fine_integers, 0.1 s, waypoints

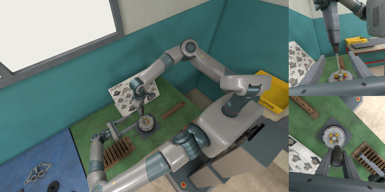R 430 266 274, 0 1 -100, -54 84 1, 29. L 430 348 231, -5 -100 -3, -100 5 0, 70. Base. Camera -1 473 1065, 53 -30 -80, -57 -82 -8
42987,26580,27394,8864,-30122,-170,2887,42983,34828,23082,11970,-12575,11622,7021,0,0,0

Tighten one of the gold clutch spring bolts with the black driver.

42666,26476,27093,-3993,-31171,1,84,42959,34865,23112,11945,-12591,11582,7020,61,-32,-6
